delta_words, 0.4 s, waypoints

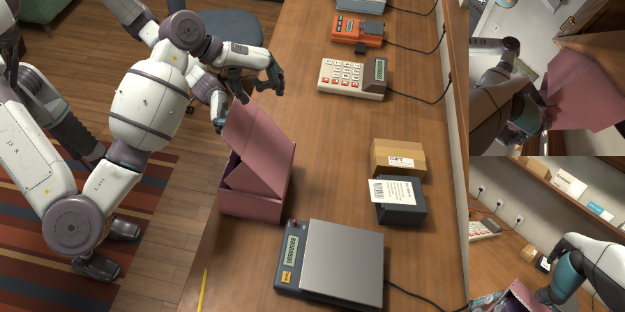R 67 676 798, 29 96 -1, 96 -29 -1, 42, tips 21 15 154, 22 100 155, 8 54 93. L 53 835 857, 85 -26 -46, 50 11 86, 0, tips 19 -48 153, 25 -66 154, 9 -56 78. Base. Camera 1743, 0 75 66, 100 0 0

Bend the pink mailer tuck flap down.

R down 3 away 7 cw 1 open 1t500500500i500500500m500500500 L right 0 tipaway 0t502492498i501508497m500500500 B500500500
